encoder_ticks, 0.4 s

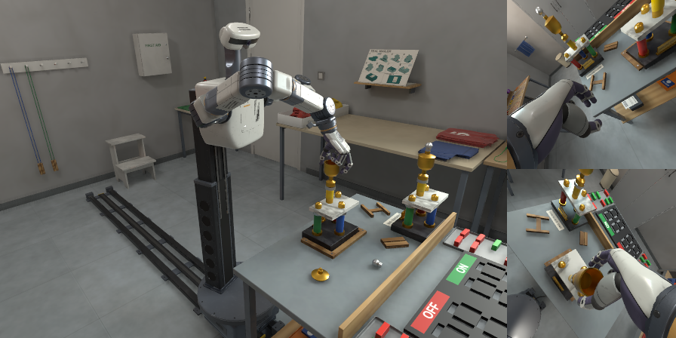R joints 118 20 -122 106 89 -58 78, 505 -32 305, -28 -3 -96, 95 12 -28, 68, tips 15 5 124, 24 88 125, 6 88 126, -10 40 66, -22 40 58. L joints 63 89 -89 136 41 -45 51, 401 300 202, 0 0 -100, -97 26 0, 35, tips 15 -22 124, 24 -72 125, 6 -72 126, -10 -40 66, -21 -39 60. Torso joints 809. Base. Camera 870 -1145 775, -50 78 -38, 85 53 -3
3395,2278,662,3258,3064,1393,2933,68,15,5,124,24,88,125,6,88,126,-10,40,66,-22,40,58,2764,3055,1041,3596,2516,1533,2629,35,15,-22,124,24,-72,125,6,-72,126,-10,-40,66,-21,-39,60,809,0,0,2048

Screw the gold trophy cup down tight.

3301,2351,760,3213,3174,1447,2237,68,15,5,125,23,88,125,6,87,126,-10,40,65,-21,40,59,2765,3055,1042,3597,2518,1531,2628,35,15,-21,124,24,-72,125,6,-72,125,-10,-40,66,-21,-39,60,808,0,0,2048
